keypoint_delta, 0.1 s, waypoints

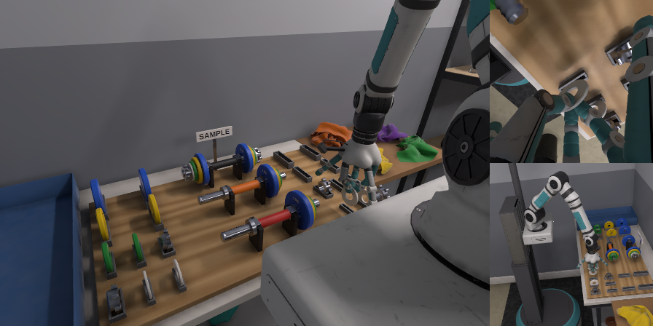R 303 452 650, 0 100 0, 88 0 47, 1, tips 0 -7 145, 101 -32 140, 6 7 146, -5 7 146, -101 -33 139. Base. Camera 561, 1 50 87, 100 -1 0

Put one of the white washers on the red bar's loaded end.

R477491493480500489519500509t500529476i499500501m484477479r516477479l504501503 B500500499
